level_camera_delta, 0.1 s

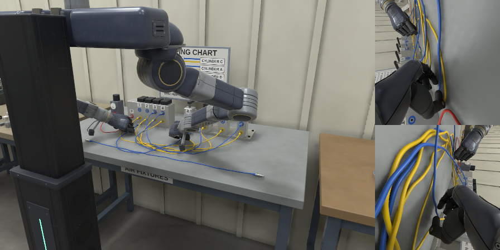R -24 502 1237, 31 64 70, -91 0 41, 8, tips 17 30 106, 18 64 108, 6 44 74, -10 40 66, -21 39 60. L -309 514 1366, 31 64 70, -91 0 41, 5, tips 17 -32 106, 18 -62 108, 6 -43 74, -10 -40 66, -21 -39 60. Base. Camera 1366, 0 33 94, 100 0 0

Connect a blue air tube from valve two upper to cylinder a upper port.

R500500500500500500496t500504500i500496500m500500500r500500500l500500500 L500501500500500500496t500496500i500504500m500500500r500500499l500500500 B500500500
